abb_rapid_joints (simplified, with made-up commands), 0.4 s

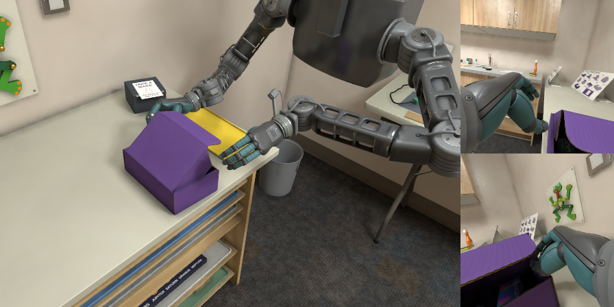R joints 4 31 -27 117 -32 -45 112, 591 -182 917, 75 44 -50, 64 -66 39, 7, tips 18 40 123, 21 66 125, 4 58 124, -13 57 122. L joints 68 48 -92 125 -9 -73 137, 564 82 986, 63 -48 -61, -76 -51 -40, 57, tips 15 -11 124, 21 -83 125, 4 -83 125, -12 -83 122. Torso joints 316. Base. Camera 1106 613 1577, -57 -55 -61, -73 67 8
T_ROB_R: MoveAbsJ [3.5,30.6,-26.7,116.7,-32.1,-44.8,111.8], v10, fine, tool0;
T_ROB_R: g_MoveTo 7.0;
T_ROB_R: Set_thumb [18.2,40.0,122.7];
T_ROB_R: Set_index [20.8,66.5,125.5];
T_ROB_R: Set_middle [4.0,57.6,124.3];
T_ROB_R: Set_ring [-12.6,56.8,121.8];
T_ROB_L: MoveAbsJ [68.3,48.0,-91.6,125.4,-8.8,-73.4,137.1], v10, fine, tool0;
T_ROB_L: g_MoveTo 57.4;
T_ROB_L: Set_thumb [14.8,-10.8,124.0];
T_ROB_L: Set_index [20.8,-82.9,125.1];
T_ROB_L: Set_middle [4.0,-83.5,125.1];
T_ROB_L: Set_ring [-12.5,-83.2,121.5];
Set_torso [316.1];
Set_base [0.0,0.0,0.0];

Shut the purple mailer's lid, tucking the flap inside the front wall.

T_ROB_R: MoveAbsJ [3.5,30.7,-26.7,116.8,-32.1,-44.7,111.8], v10, fine, tool0;
T_ROB_R: g_MoveTo 0.0;
T_ROB_R: Set_thumb [17.7,43.1,121.7];
T_ROB_R: Set_index [20.8,63.1,124.5];
T_ROB_R: Set_middle [4.0,58.1,124.3];
T_ROB_R: Set_ring [-12.6,56.7,121.8];
T_ROB_L: MoveAbsJ [82.4,40.2,-90.0,121.0,20.6,-73.1,110.9], v200, fine, tool0;
T_ROB_L: g_MoveTo 60.2;
T_ROB_L: Set_thumb [14.9,-9.0,123.9];
T_ROB_L: Set_index [20.7,-84.0,125.0];
T_ROB_L: Set_middle [4.0,-84.6,125.0];
T_ROB_L: Set_ring [-12.4,-84.1,121.5];
Set_base [0.0,-0.1,0.0];
